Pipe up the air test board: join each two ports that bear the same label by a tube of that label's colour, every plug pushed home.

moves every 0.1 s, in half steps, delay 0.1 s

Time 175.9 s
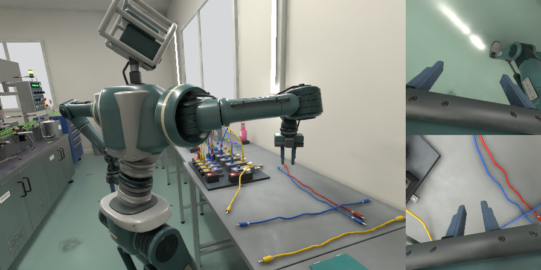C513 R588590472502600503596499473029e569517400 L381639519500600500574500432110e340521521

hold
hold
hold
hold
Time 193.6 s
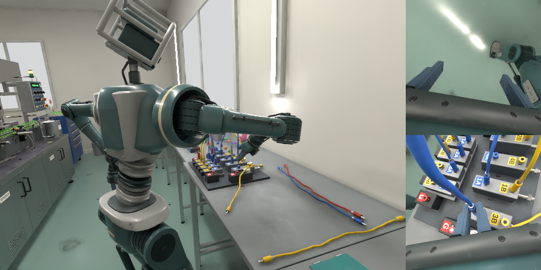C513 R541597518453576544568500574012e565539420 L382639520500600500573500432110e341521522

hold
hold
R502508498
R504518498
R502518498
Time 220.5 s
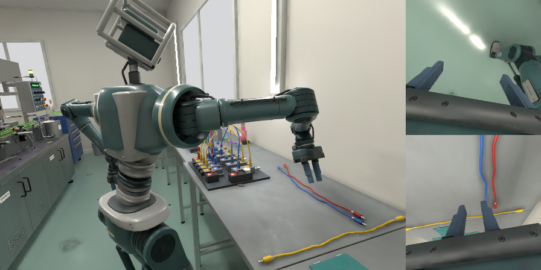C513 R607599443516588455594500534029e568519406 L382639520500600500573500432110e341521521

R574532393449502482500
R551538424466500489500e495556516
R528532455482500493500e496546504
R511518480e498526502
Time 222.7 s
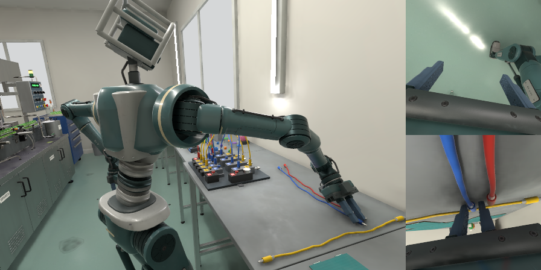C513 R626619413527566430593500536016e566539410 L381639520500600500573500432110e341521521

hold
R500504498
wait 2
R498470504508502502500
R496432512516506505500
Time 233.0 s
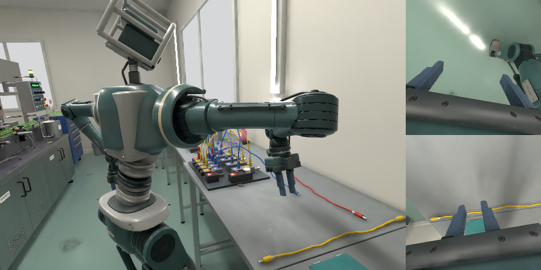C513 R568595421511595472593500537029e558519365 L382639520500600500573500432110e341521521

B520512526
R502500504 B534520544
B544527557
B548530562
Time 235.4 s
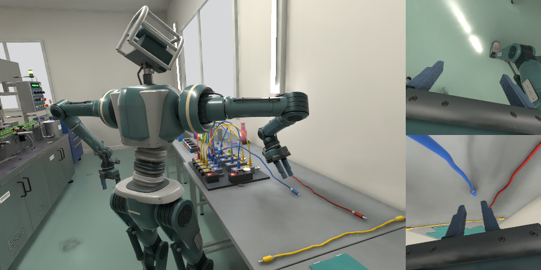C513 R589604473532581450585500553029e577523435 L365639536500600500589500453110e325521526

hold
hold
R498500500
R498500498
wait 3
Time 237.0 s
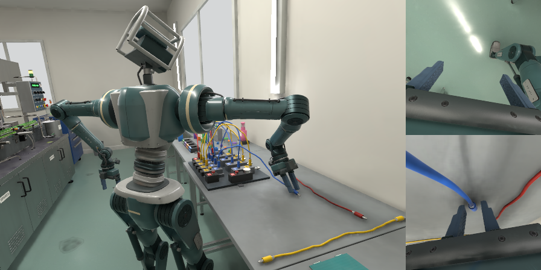C513 R594619467527585456585500553029e576526432 L365639536500600500588500453110e325521526

hold
hold
hold
R500504498500500500471
hold
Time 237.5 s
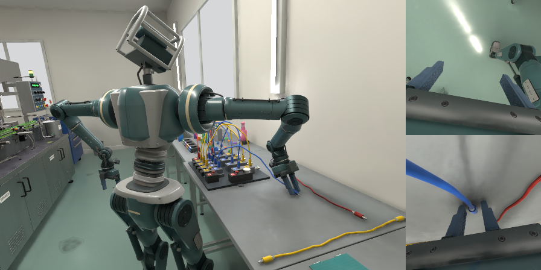C513 R594620466527586456585500553029e576526432 L365639536500600500589500453110e325521526

hold
hold
hold
hold
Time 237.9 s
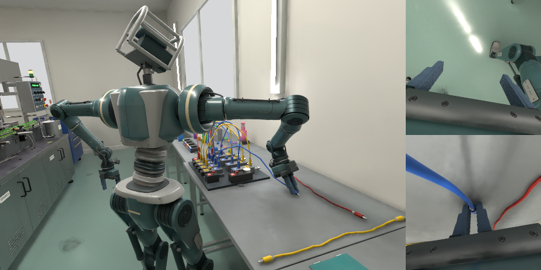C513 R594620466527586456585500553013e576526432 L365639536500600500588500453110e325521526

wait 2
R500472508506498504500
R497440526514494509500
R487428566521482515500
R478440603525470517500
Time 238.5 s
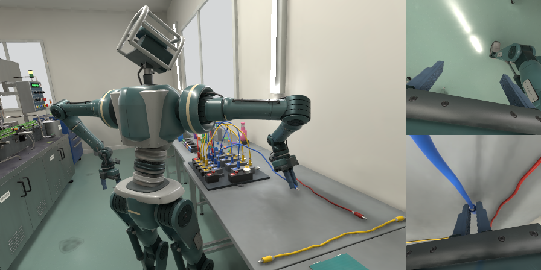C513 R593612470525589463583500556013e574525427 L365639536500600500588500453110e325521526

R475456629523464519500
R472466637521462519500
R468474637519462521500
R466476635521462525500
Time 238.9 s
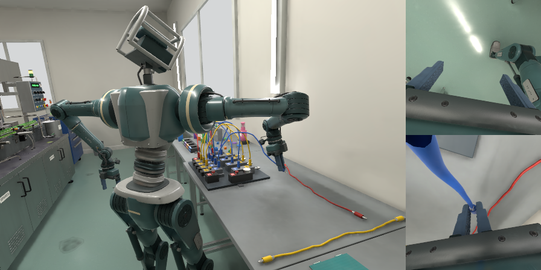C513 R588604496519597483566500575013e576523433 L365639536500600500589500453110e325521526

R464478637521464529500
R462478635521466533500
R456476632520464537500
R451472630520462539500
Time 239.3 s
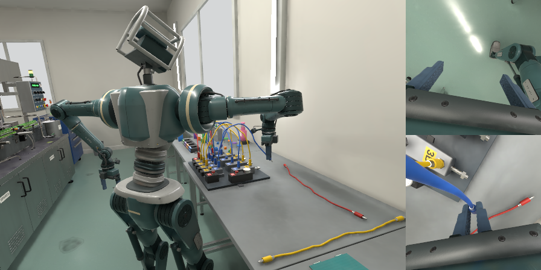C513 R580599524499600500545501589013e579522450 L365639536500600500589500453110e325521526

R443472624516462543500
R433470615514460545500e480514603
R420468597510458544500e474516603 Le498500500
R407464576506454544500e466518597
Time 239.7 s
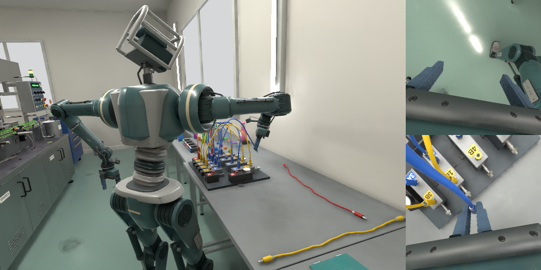C513 R568593549468594505518501598013e576524471 L365639536500600500589500453110e325521527

R390468547502452542500e465522579
R377472523500452538500e467518565
R374500499497458530500e474524545 Le500500498
R381524485495464524500e479530531
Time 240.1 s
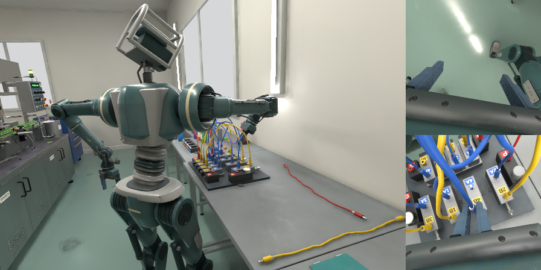C513 R544587558443581491484500599013e569528488 L365639536500600500589500453110e325521527

R415544482495478514500
R454550488498490506500
R484536493500498502500
hold
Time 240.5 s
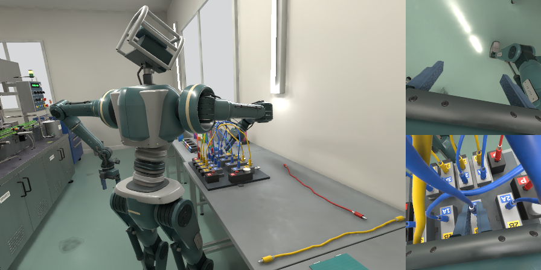C513 R529596555438575480470501595013e566534493 L365639536500600500589500453110e325521525

R500502500
hold
hold
hold
R502510500
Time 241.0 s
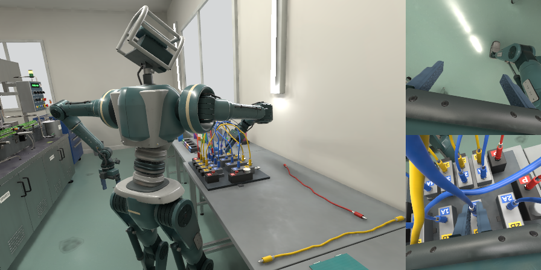C513 R529596555437576480470500595013e566535493 L365639536500600500589500453110e325521526

R504518500
R504520500
R502514500
R498508500
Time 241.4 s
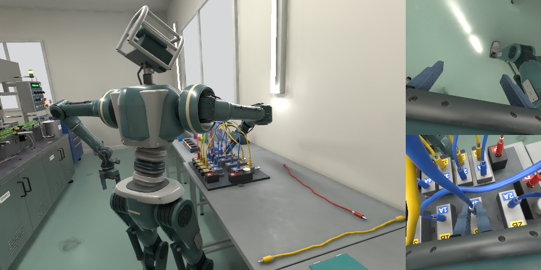C513 R529600555437575480470500596013e565537493 L365639536500600500588500453110e325521526

R494504498
R496510498
R500514500
R502510500
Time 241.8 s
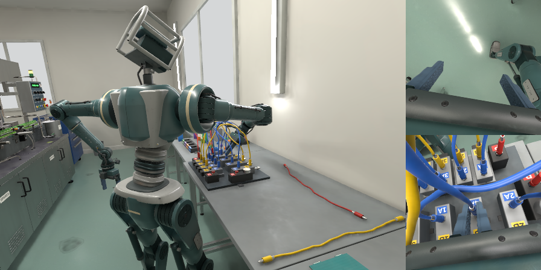C513 R529601555437575480470500595013e565538493 L365639536500600500588500453110e325521526

R502508500
hold
hold
R502512500
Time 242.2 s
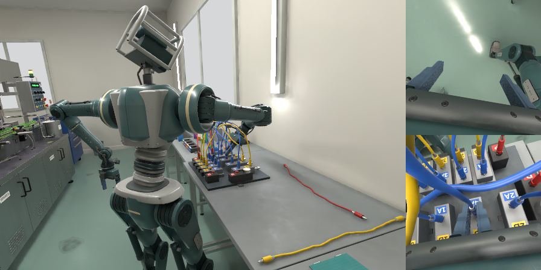C513 R529601555437575480470500595013e565538494 L365639536500600500588500453110e325521526

R500522502
R500530502
R500536500
R502532500
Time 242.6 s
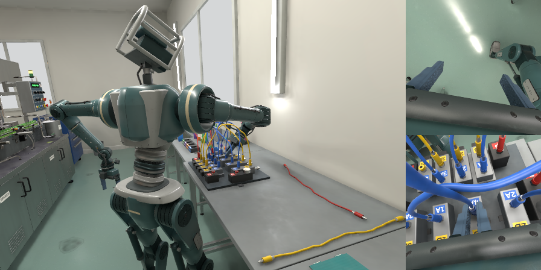C513 R529603555437575480470500595013e564539494 L365639535500600500588500453110e325521526

R500526500
R500516500
R500504502e504488496
R500500502
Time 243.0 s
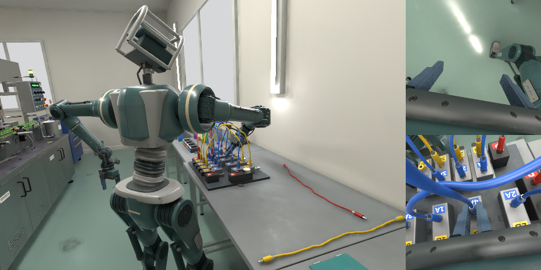C513 R529603555436574480470500595013e564540494 L365639536500600500588500453110e325521526

hold
hold
R500500502500500498511
hold
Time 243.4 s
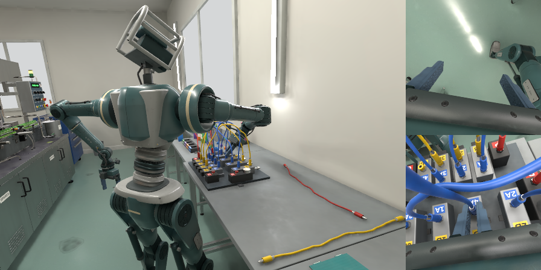C513 R529603555437575480470500595013e564539494 L365639536500600500588500453110e325521526

hold
hold
R512486502500502500500
R530462507
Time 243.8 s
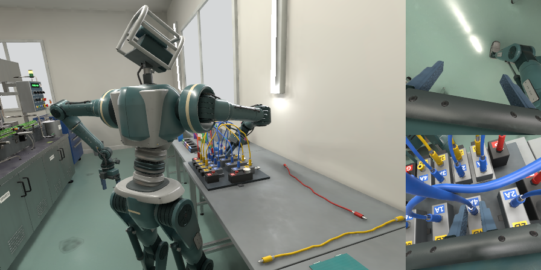C513 R529603555438576480470501595024e564538494 L365639536500600500589500453110e325521526

R553436516500510504500
R575422521498524508500
R591422520498540512504
R598434512499550514500e525478465
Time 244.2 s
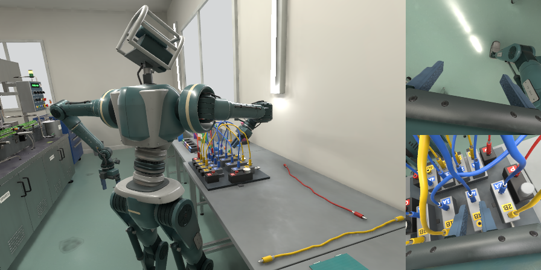C513 R541590559433573487482501598024e566534493 L365639536500600500589500453110e325521526

R600446496500556512500e535480439
R599462470500558506500e544484406
R588478448500554500500e545484382
R571492433500542494500
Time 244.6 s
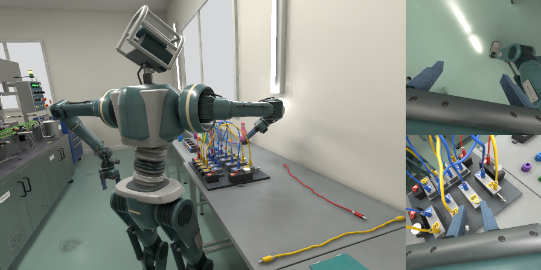C513 R562580556429569515522501598028e573530481 L365639536500600500588500453110e325521526

R544500444498526494500
R519500473
R502502494500502500500
R498502502500500500500
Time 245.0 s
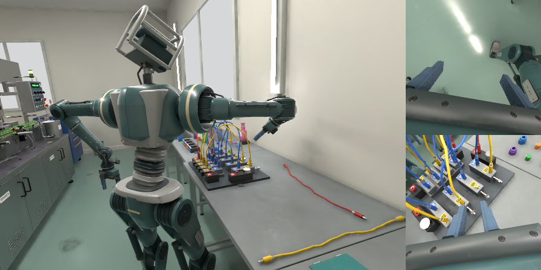C513 R570579547435571526537500593028e578528463 L365639536500600500589500453110e325521526

hold
R500500500
B496498500
B485494500
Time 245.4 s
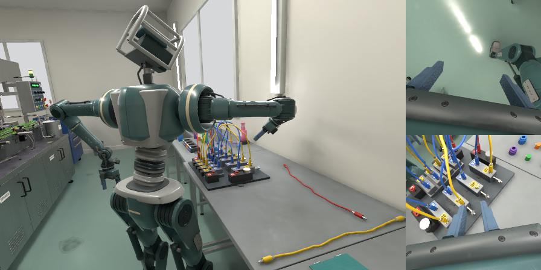C513 R570579547435571526538500593028e578528463 L365639536500600500589500453110e325521526

B470488499
B457483499
B449480499
B448480499
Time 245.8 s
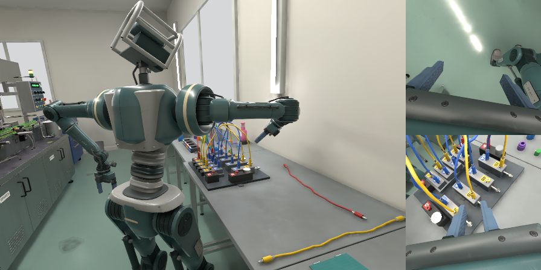C513 R568579532435571526538500593028e576528452 L363639522500600500588500453110e324521515

B453481499
B463485499
B477491500
hold
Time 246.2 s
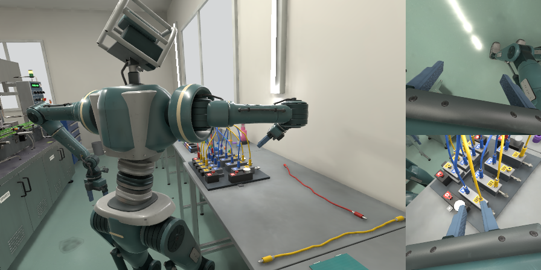C513 R566579512435571527538500592028e574528430 L361639502500600500588500453110e321521494

hold
hold
hold
hold
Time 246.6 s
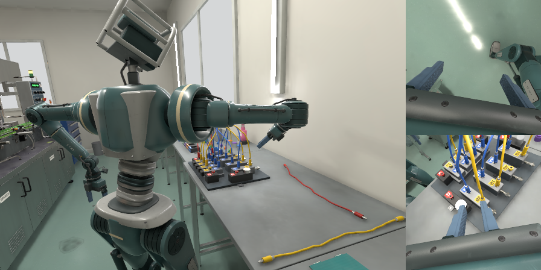C513 R566579512435571526538500593028e574528428 L361639502500600500588500453110e321521492

hold
hold
R501504482496514494500
R504508462493532488500
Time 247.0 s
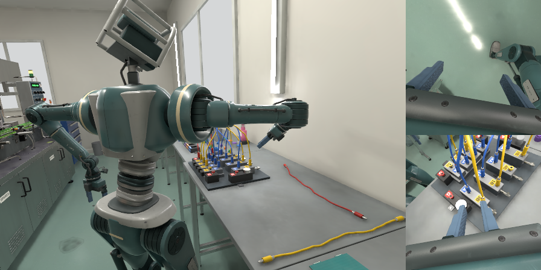C513 R566579512435571527538500592028e574528428 L361639502500600500588500453110e321521492

R506512442489546482500
R505516432485552479500
R503516424483556479500
R503516420479556479500
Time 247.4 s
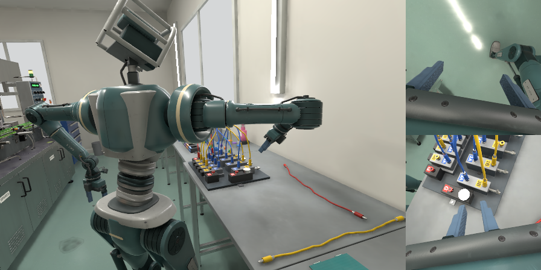C513 R567582500457582538567500575028e574525409 L361639502500600500588500453110e321521492

R503516416477556481500
R502518412473554485500
R500520408471554487500
R498518406468556489500
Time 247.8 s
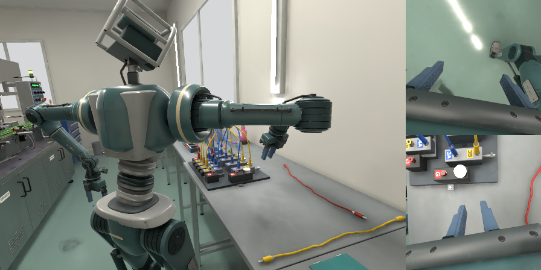C513 R567586482483592535590500543028e570523390 L361639502500600500588500453110e321521492

R496518404468556493500
R496518402466554497500
R492520398466554499500
R490518398464552501500e481500465
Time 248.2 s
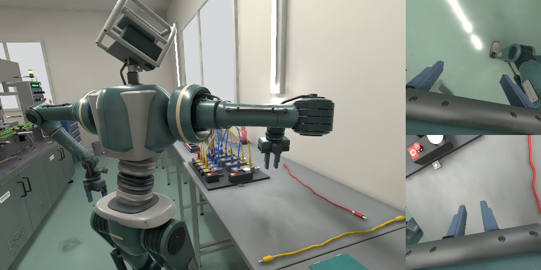C513 R567589462499599517600500505028e564523379 L361639502500600500588500453110e321521492

R488518395464552505500e481502467
R486518395464554509500e479500469
R482518395465554513500e477496467
R480518395465552517500e475494467
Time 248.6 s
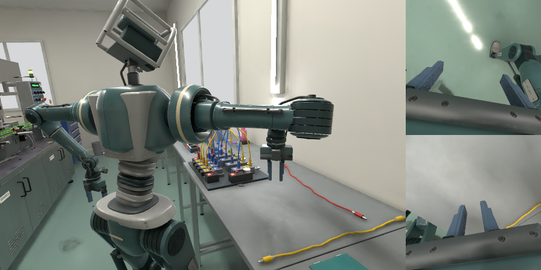C513 R564593440498600492594500467028e560522372 L361639501500600500588500453110e321521491

R478518395467550519500e473494469
R476518395469550521500e468492463
R474518395471550525500e467490467
R474518395471550527500e469488471
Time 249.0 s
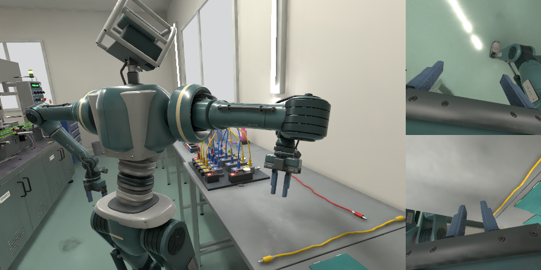C513 R559596418478594474576500435028e553521364 L361639502500600500588500453110e321521492

R472520397475550529500e469488473
R470522397477550531500e469490473
R468524397481548535500e475492479
R470526403483546535500e486494489
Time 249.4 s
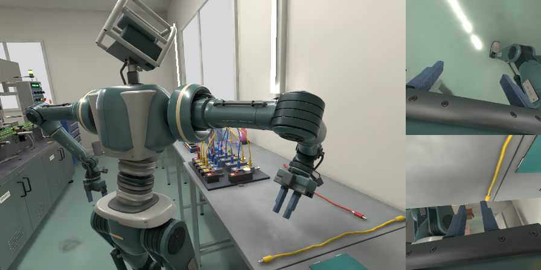C513 R553601396448581472548500412028e547519358 L361639502500600500588500453110e321521492

R471528419489538530500e494500496
R476528443493524520500
R487518471496512510500
R496506492
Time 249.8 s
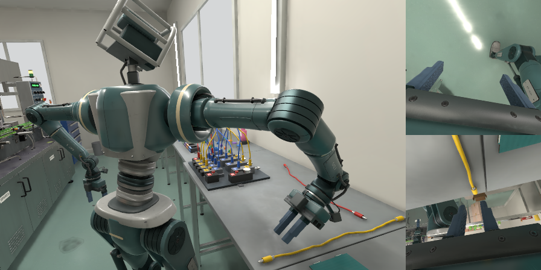C513 R548606381428567481526500403028e545518356 L361639502500600500588500453110e321521492

R500500500500500500500
hold
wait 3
R500500502
R502502504
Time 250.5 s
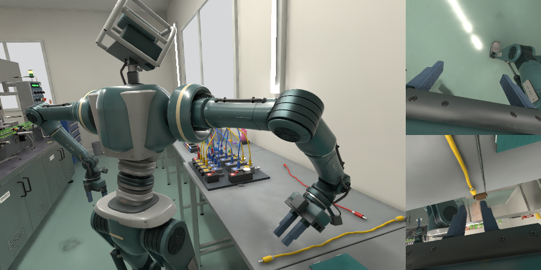C513 R547607381428567481525500403028e545518357 L361639502500600500588500453110e321521492

hold
hold
hold
R486516495500498500500
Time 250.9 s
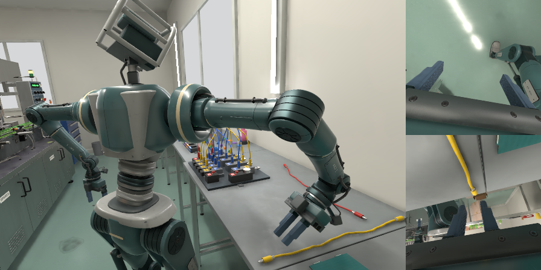C513 R548607381428566481525500403028e545518357 L361639502500600500588500453110e321521492

R474532491500496500500
R463548486500494502500
R459554486500494502500
R462546488
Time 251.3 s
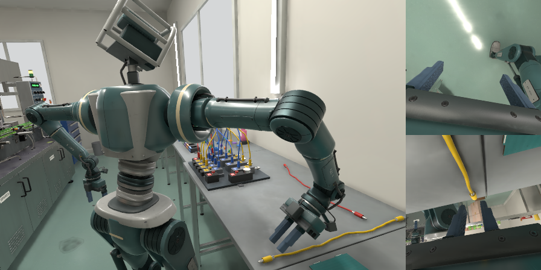C513 R543613380428566479527500404028e547519358 L361639502500600500588500453110e321521492

R474532491e515498515
R486516495e513496513
hold
hold
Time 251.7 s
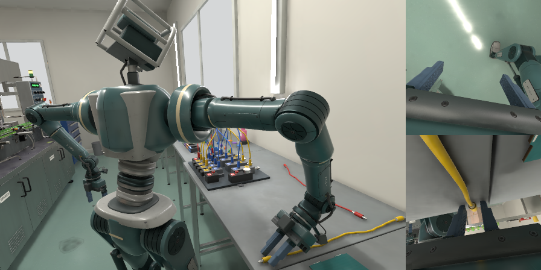C513 R538619378428566478529500404028e550519361 L361639502500600500588500453110e321521492

hold
R496506500500500500473
hold
hold
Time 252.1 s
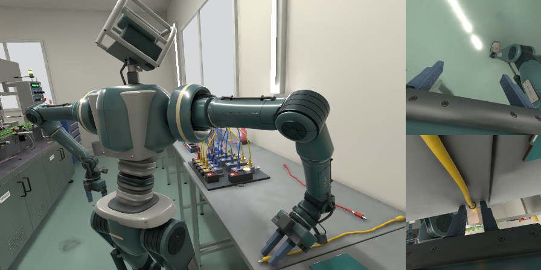C513 R538619378428566478529500404022e550519361 L361639502500600500588500453110e321521492

hold
hold
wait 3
R500476510502500492500
R503446526505498484500
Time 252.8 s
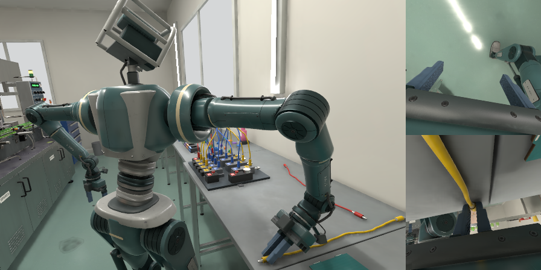C513 R537619378428565478529500404013e550519361 L361639502500600500588500453110e321521492

R507436562507494476500
R512446599509492472500e481490487
R515458621509490474500e508510506
R515468627509490478500e533518523
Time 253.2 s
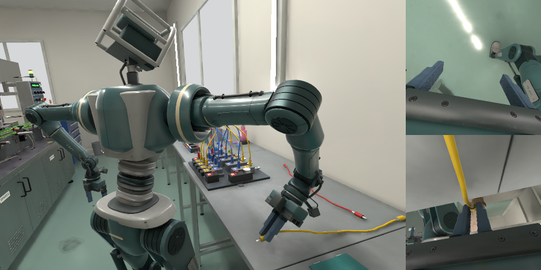C513 R539609390440577479533500405013e543514356 L361639502500600500588500453110e321521492

R511476629509488480500e554526542
R509478628509488482500e562526557
R507480630509488482500e567530571
R507480630509488484500
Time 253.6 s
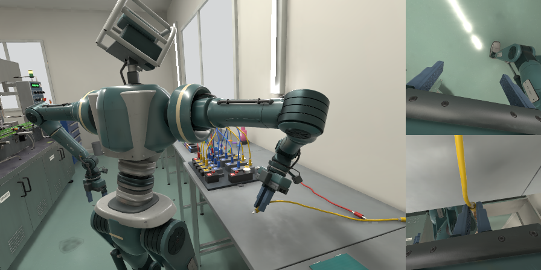C513 R541603417454586479540500409013e553519364 L361639502500600500588500453110e321521492

R503480630509486484500
R499480630509484484500
R489482628511482482500
R479480625513480481500
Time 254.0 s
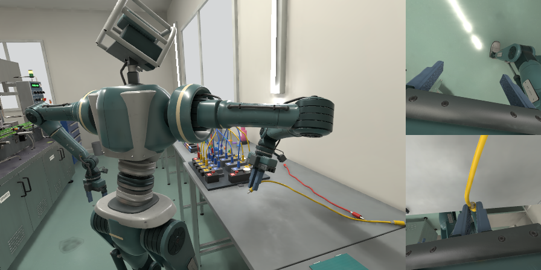C513 R542599444466592480550499413013e567524384 L361639502500600500588500453110e321521492

R465480623517480475500
R453478618523480471500e521500625
R439478612529482465500e511494627
R430476607534484461500
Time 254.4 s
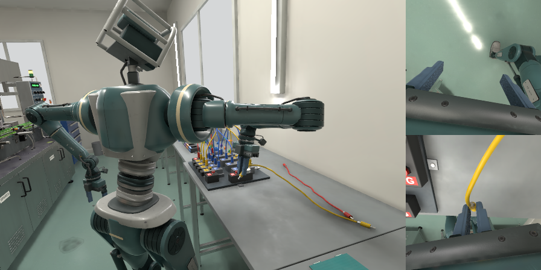C513 R535595469486598488561499421013e574526409 L361639502500600500588500453110e321521492

R424476603538486458500
R422474603540488456500
R422476601542490456500
R424482599544492458500e427500659
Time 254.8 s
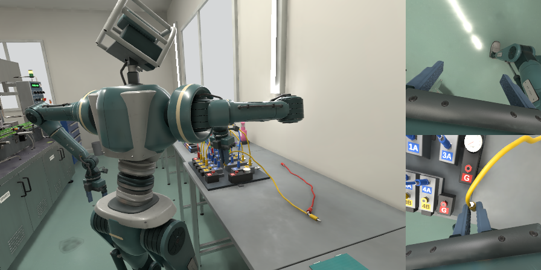C513 R520589491516598513569499428013e571525439 L361639502500600500588500453110e321521492

R430500601544492460500e412508646
R440518598542494462500e405522624
R465538569527496475500e433534573
R488548540514498489500e467532531
